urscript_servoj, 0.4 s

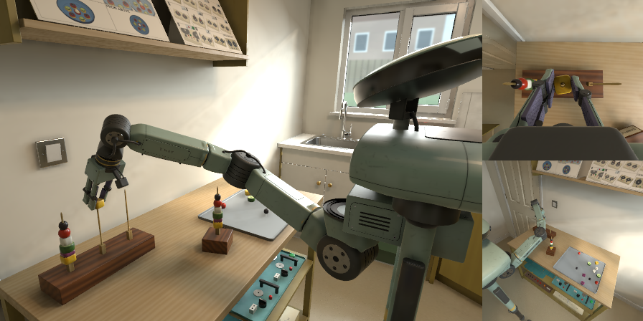R joints 15 110 -77 65 -100 91 -130, 903 203 233, 50 1 -87, 1 -100 0, 30. Torso joints 619. Base. Camera 131 656 574, 50 -82 -27, -85 -52 1
servoj([0.2646, 1.9219, -1.3461, 1.1404, -1.7453, 1.5835, -2.2688])
rq_move(192)
set_torso([0.619])
set_base([0.000, 0.000, 0.0000])

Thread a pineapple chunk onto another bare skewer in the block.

servoj([0.3229, 1.8313, -1.4034, 1.2859, -1.7945, 1.5021, -2.1775])
rq_move(197)
set_base([0.000, 0.000, -0.0001])
